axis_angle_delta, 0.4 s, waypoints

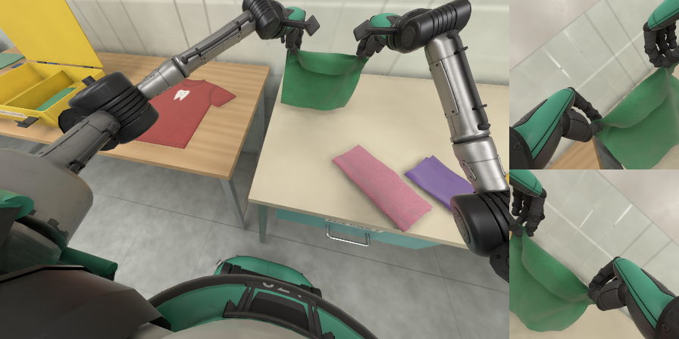R 738 -137 1029, 48 8 -87, 86 14 49, 0, tips 15 43 122, 17 58 126, 3 54 124, -13 49 122, -27 51 109. L 751 52 1031, 47 -14 -87, -83 26 -49, 0, tips 16 -36 125, 21 -51 126, 8 -51 126, -13 -47 121, -28 -49 109. Base. Head 14 49. Camera 136 19 1265, 53 16 -83, 24 -97 -4

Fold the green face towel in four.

right position: 4.3 0.6 3.0; rotation: 0.21 -0.90 0.39 7.4; thumb: 0.4 2.8 -1.5; index: 0.3 -2.1 -0.9; middle: 0.1 -0.9 -0.4; ring: 0.0 0.0 0.0; little: 0.0 0.0 0.0
left position: 3.3 0.5 2.7; rotation: -0.26 -0.87 0.42 7.0; gripper: 0.0; thumb: 0.4 -3.7 -1.8; index: -0.3 2.2 -1.0; middle: -0.3 1.1 -0.6; ring: 0.0 0.0 0.0; little: 0.0 -0.1 0.0
base: 0.0 0.0 0.0
